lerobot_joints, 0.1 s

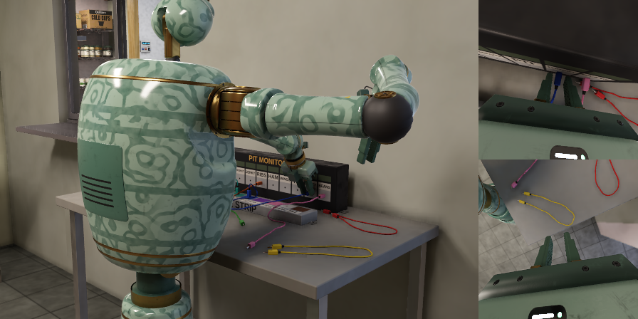R joints 91 87 -69 120 145 -111 -7, 371 -365 1084, 6 29 -96, 98 -22 -1, 23. L joints 89 3 -106 55 81 -66 84, 666 24 886, 51 0 -86, -1 -100 0, 23. Torso joints 329. Base. Camera -782 -1026 1311, 72 68 -18, 69 -73 0
{"right_j1.pos": 90.8, "right_j2.pos": 87.4, "right_j3.pos": -68.5, "right_j4.pos": 119.5, "right_j5.pos": 145.4, "right_j6.pos": -110.9, "right_j7.pos": -6.9, "right_grip.pos": 21, "left_j1.pos": 88.6, "left_j2.pos": 2.7, "left_j3.pos": -105.6, "left_j4.pos": 55.3, "left_j5.pos": 80.6, "left_j6.pos": -65.8, "left_j7.pos": 84.1, "left_grip.pos": 21, "t1.pos": 329.2, "forward.pos": 0.0, "left.pos": 0.0, "turn_left.pos": 0.0}

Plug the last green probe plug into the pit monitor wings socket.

{"right_j1.pos": 90.8, "right_j2.pos": 87.3, "right_j3.pos": -68.5, "right_j4.pos": 119.5, "right_j5.pos": 145.4, "right_j6.pos": -110.9, "right_j7.pos": -6.9, "right_grip.pos": 21, "left_j1.pos": 88.7, "left_j2.pos": 2.8, "left_j3.pos": -105.7, "left_j4.pos": 55.7, "left_j5.pos": 80.3, "left_j6.pos": -65.8, "left_j7.pos": 84.5, "left_grip.pos": 21, "t1.pos": 329.2, "forward.pos": -0.3, "left.pos": 0.0, "turn_left.pos": 0.0}
